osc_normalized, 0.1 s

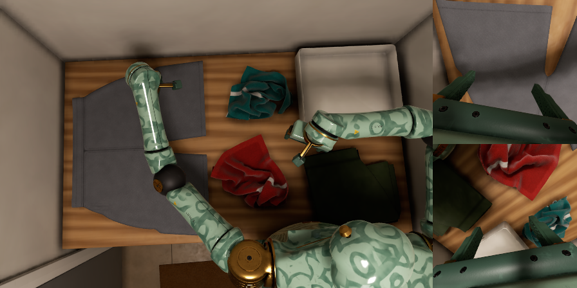R 408 49 1021, -1 0 -100, 41 91 -1, 90. L 585 496 925, 1 0 -100, -98 19 -1, 110. Base. Camera 272 311 2025, 14 0 -99, -5 -100 0

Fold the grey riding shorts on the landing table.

[-0.003, 0.019, -0.026, -0.001, -0.006, -0.106, -0.54, -0.003, 0.002, 0.002, 0.000, 0.000, 0.000, -1.00, 0.000, 0.000, 0.000]
